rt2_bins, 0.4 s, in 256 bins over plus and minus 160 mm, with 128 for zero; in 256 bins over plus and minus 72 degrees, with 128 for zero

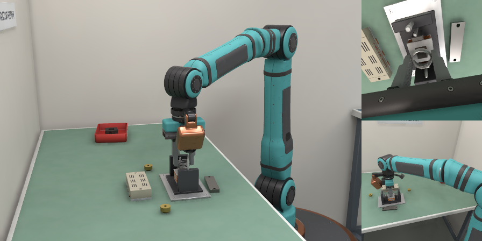R 487 400 937, 0 0 -100, -100 -8 0, 34. Camera 649 1530 1359, -13 -96 -26, -99 14 0

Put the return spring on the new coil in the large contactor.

0 128 128 120 128 128 128 189
